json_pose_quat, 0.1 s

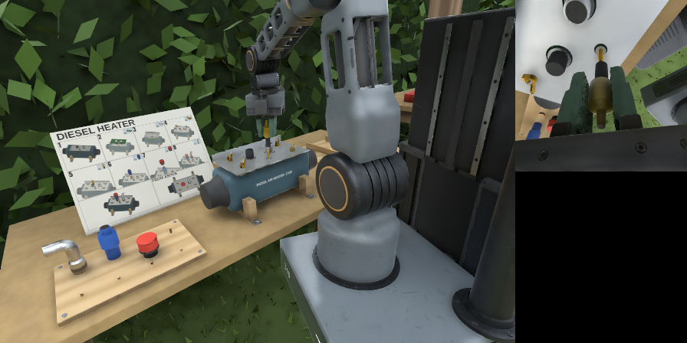R 128 -363 211, 0 0 -100, -88 48 0, 21. Base. Camera 308 394 429, -17 -90 -40, -97 22 -8
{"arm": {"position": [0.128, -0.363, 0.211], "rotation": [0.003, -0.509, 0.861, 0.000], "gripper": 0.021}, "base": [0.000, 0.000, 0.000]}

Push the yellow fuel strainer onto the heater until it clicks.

{"arm": {"position": [0.129, -0.362, 0.206], "gripper": 0.000}}
